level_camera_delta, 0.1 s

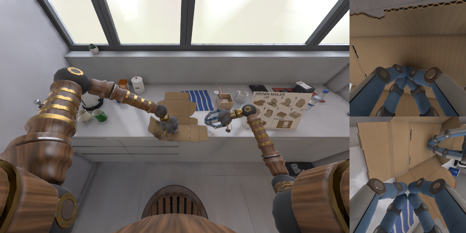R 249 728 526, -76 63 16, -37 -62 70, 9, tips 0 -14 178, 15 0 177, 0 14 178, -15 0 177. L -4 805 493, 29 95 10, -75 29 -60, 0, tips 0 8 179, 12 -1 181, 1 -12 182, -10 -2 180. Base. Head 0 52. Camera 829, 0 78 62, 100 0 0

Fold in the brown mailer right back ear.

R511506506497504503493t500500501i501500501m500500501r499500501 L500513500499500500499t500473481i460501469m500542467r540502469 B500500500
